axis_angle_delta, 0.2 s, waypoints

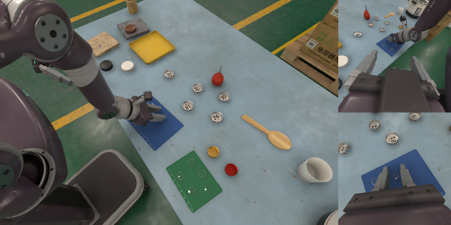R 431 -170 32, 63 -25 -73, -37 -93 0, 32. L 307 68 198, 34 -83 -44, -89 -44 13, 94. Camera 233 -453 627, 33 38 -87, 69 -72 -5

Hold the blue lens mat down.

right position: -0.1 0.1 -0.2; rotation: 0.63 0.59 0.51 0.1
left position: 0.0 0.0 0.0; rotation: 0.00 -0.94 0.35 0.1
